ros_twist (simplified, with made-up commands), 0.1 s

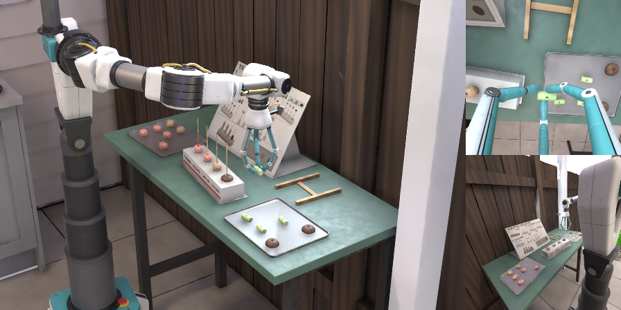R 477 -372 132, 1 0 -100, -29 -96 0, 16, tips 0 -13 199, 9 6 199, -17 11 200. Base. Camera -357 -2137 1156, 35 82 -45, 92 -40 -1

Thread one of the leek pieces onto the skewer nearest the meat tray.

twist: {linear: {x: -0.037, y: 0.174, z: 0.200}, angular: {x: -0.04, y: 0.00, z: -0.20}}
gripper: {position: 0.001}
thumb: {thumb_x: 0.000, thumb_y: 0.000, thumb_z: 0.000}
index: {index_x: 0.000, index_y: 0.000, index_z: 0.000}
middle: {middle_x: 0.000, middle_y: 0.000, middle_z: 0.000}
cmd_vel: {linear: {x: 0.000, y: 0.000}, angular: {z: 0.00}}
